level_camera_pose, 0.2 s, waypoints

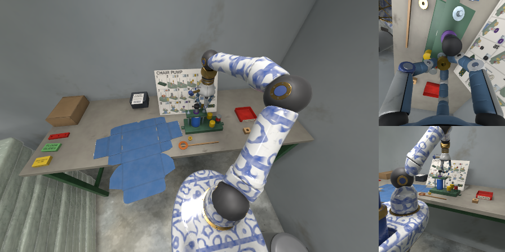R 87 488 541, 0 100 1, 5 -1 100, 20, tips 0 -17 145, 24 6 148, -8 10 145. Base. Head -10 51. Camera 680, 0 78 62, 100 0 0
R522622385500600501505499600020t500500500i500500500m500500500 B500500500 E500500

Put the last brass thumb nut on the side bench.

R522614385500600501504499600006t500508497i478494490m505495497 E499499
